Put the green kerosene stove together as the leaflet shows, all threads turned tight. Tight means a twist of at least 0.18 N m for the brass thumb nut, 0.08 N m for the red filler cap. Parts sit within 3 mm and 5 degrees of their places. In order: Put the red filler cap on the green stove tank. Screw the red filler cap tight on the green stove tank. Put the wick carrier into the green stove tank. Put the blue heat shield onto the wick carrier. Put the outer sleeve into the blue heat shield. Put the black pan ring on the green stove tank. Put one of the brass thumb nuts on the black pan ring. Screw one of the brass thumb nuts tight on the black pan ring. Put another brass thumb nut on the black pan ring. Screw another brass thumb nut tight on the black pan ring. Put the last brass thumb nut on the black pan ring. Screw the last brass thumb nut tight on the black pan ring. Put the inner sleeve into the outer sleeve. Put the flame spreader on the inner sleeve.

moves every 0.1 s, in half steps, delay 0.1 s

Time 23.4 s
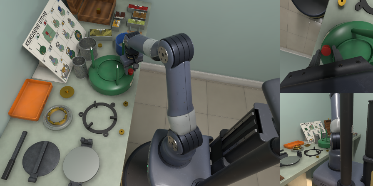C557 R509736439500600502419501441040e542629377

R500500498500380500500
R500498498500384500500
R500498500500382500500
R500498500502380500500
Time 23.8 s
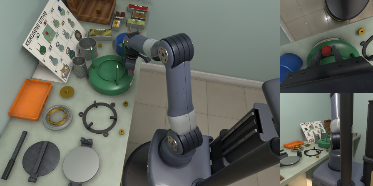C557 R510736438499600501495501400040e542629377

R502500498502382500500
R502500498500380500500
R500500500500382498500
R500498500500382500497
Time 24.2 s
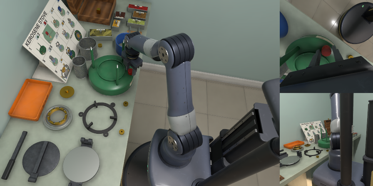C557 R510736438499600502576502435040e542629377

R500498498500382500500
R500500498500398500497
R500500500500482500500
R500498500500570500497
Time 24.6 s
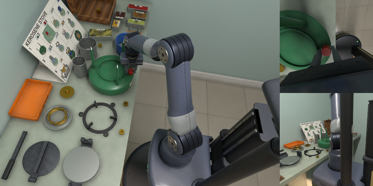C557 R510736438500600501599500514034e542629377

R500498498500610500500
R500498498500620500497
R500498498500618500500
R500498498500618500500
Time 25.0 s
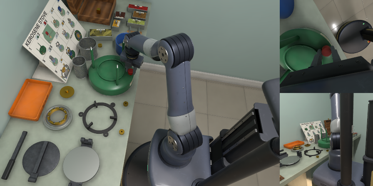C557 R510736439500600501586501448031e542629377

R498498500500618500500
R498498500500618500500
R498498500502618500500
R498498500502620500500
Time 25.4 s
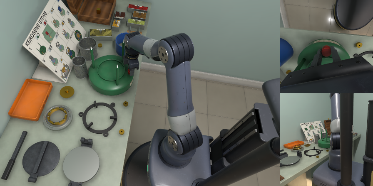C557 R510736438500600501513501401031e542629377

R498498500500618502500
R498498502500616502500
R498498502500616500500
R500498502500618500500
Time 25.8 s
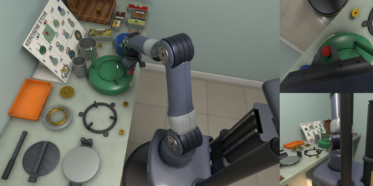C557 R510736438500600501430501428031e542629377

R500498502502620500500
R500498502502610500500
R500498500500568500500
R500500500500524500500
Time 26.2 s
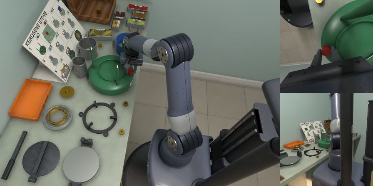C557 R510736438500600502400500507032e542629377

hold
hold
R500500498500458502509
R500500498500412502500
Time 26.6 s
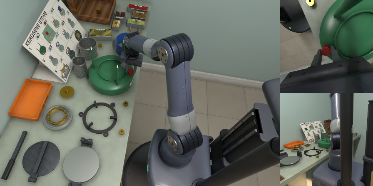C557 R510736438500600502402500518031e542629377

R500500498500394500500
R500500498502402500497
R500500498500440500500
R500498500500480500497
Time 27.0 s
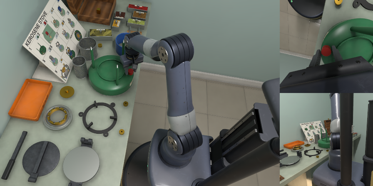C557 R510736438499600502413500450037e542629377

hold
R500498498500500500497
hold
R500500498500500500497
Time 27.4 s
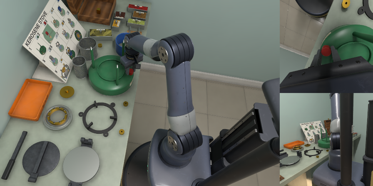C557 R510736438499600502418500442032e542629377

hold
R500500498500508500500
R500500498500544500500
R500500498500582500500
R500500498500602500500
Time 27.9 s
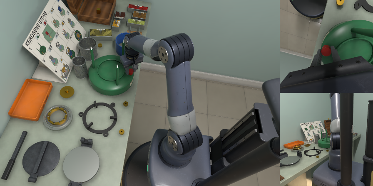C557 R510736438499600502407500462032e542629377

R500498500500600500500
R500498500500564500500
hold
hold
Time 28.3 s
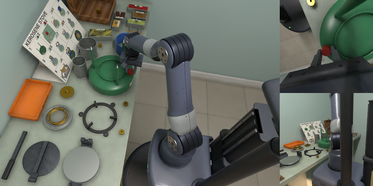C557 R510736438500600502401500517032e542629377

R500500498500502500500
hold
hold
R500500500500500500509
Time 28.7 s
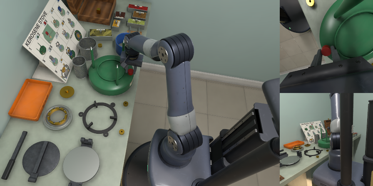C557 R510736438500600502402500518031e542629377

hold
hold
R500498498
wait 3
R500486500
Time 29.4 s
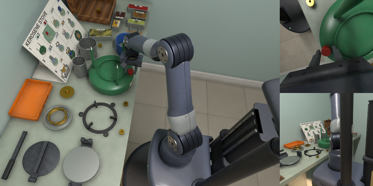C557 R509736438500600502402500518040e542629377

R500470500
R500444498
R500422498
R500404500
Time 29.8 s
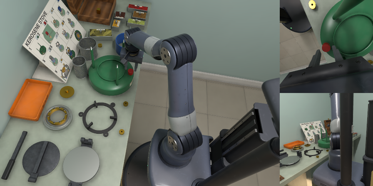C557 R509727438500600502402500518040e543627374

R494398497500502502505
R471404491497508506500
R446424483494516509508
R418458478492522513500
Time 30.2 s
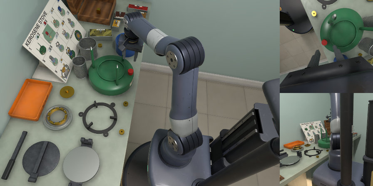C557 R505706437497600501403497522049e546622367

R401492473491526517508
R393516470489530518500
R393522470487530520508
R395526470487528520500
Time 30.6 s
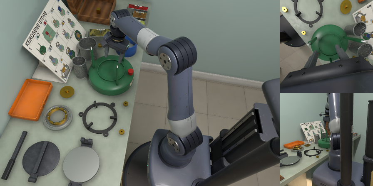C557 R484705431484599495410487542065e541624367

R398526465487528518508
R402526455485530518500
R406528444481530517508
R418526432481530517500
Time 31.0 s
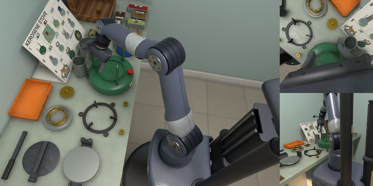C557 R461710422469595489424482562081e533628369

R426526421481528517508
R436524412481528517500
R444524410479526517508
R445524406477526514500
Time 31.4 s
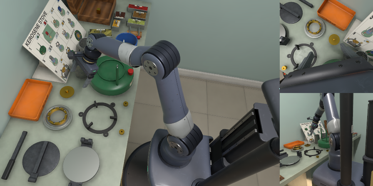C557 R445716404455588483441485579097e529628366

R446524410477524514507
R444524408477524514500
R445530414478522512500
R442546432484516510500
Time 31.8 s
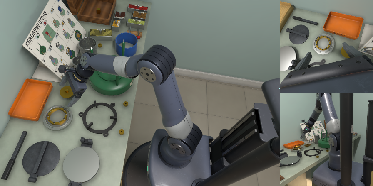C557 R433721384443579478457494590107e525628360

R442564448491508505500
R451574467495504503500
R466574482
R485560493
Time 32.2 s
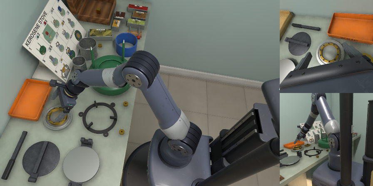C557 R421735374438575476463499593107e514634359

R496538499
R502516502
hold
hold
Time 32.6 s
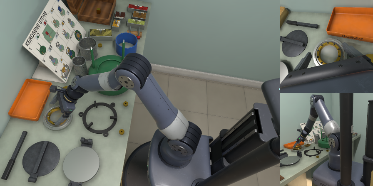C557 R419743374438575476463499593107e509639361

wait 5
R502512500
R502526500500500500494
R502532500
R502528500498500500494
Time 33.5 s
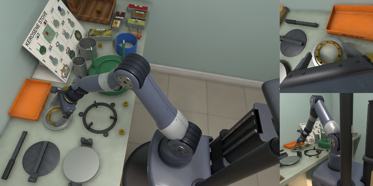C557 R419745374438575476463499593105e507641362

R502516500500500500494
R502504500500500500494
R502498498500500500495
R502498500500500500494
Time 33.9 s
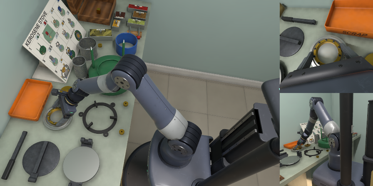C557 R419749374438575476463499593093e505643363

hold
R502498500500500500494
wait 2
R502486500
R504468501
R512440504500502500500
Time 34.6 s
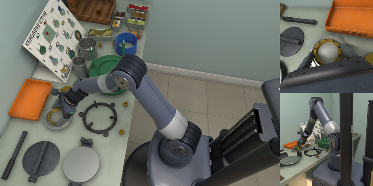C557 R419749374439575476463499593092e506642363

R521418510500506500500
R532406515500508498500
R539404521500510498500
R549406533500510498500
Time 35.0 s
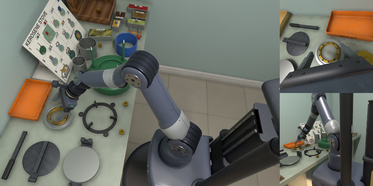C557 R423733376438575478466499594092e515633359

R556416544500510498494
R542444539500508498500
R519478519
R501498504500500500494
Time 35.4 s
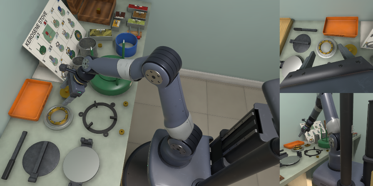C557 R434715384437576483473499596080e529624356

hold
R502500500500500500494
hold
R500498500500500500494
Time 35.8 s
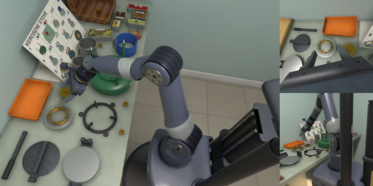C557 R434715384438576483473499596068e529624356

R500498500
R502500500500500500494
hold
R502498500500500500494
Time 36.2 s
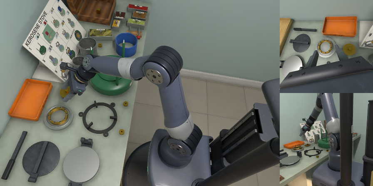C557 R434715385438576483473500596056e529624356

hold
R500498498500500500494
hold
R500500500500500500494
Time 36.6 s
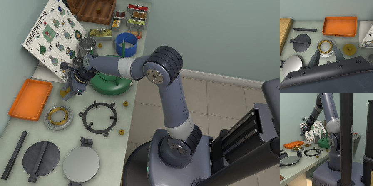C557 R434715384438576483474500596044e529624356

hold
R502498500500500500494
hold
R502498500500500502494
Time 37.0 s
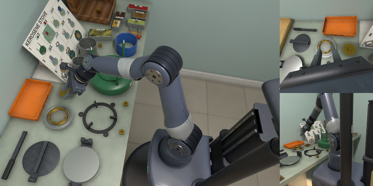C557 R434715384438576483473500596032e529624356

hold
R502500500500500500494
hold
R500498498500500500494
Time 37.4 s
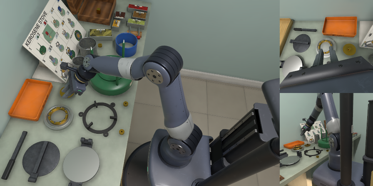C557 R434715385437576483473500596020e529624356

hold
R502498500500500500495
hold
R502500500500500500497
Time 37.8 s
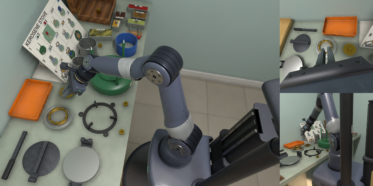C557 R434715384437576483474500596008e529624356

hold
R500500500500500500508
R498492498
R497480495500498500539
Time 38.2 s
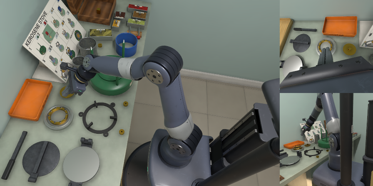C557 R434715384438576483474500596005e529624356

R488498488500496500500
R471538477500492502540
R459570467500490502540
R455582464500490502540
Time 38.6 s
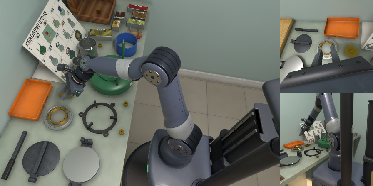C557 R430717382438576481470500595033e526626357

R461586467500490502540
R470584475500492502540
R482568485500496502540
R495546495500498502540
